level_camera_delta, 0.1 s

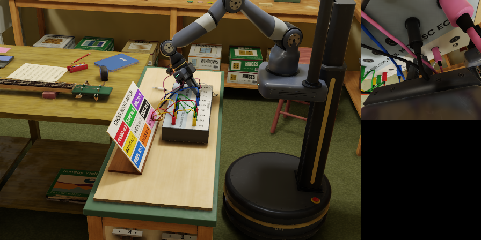R 96 899 1838, 58 76 -29, 44 0 90, 13. Base. Camera 998, 1 49 87, 100 -2 0

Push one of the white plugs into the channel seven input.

R501500500500500501515 B500500500
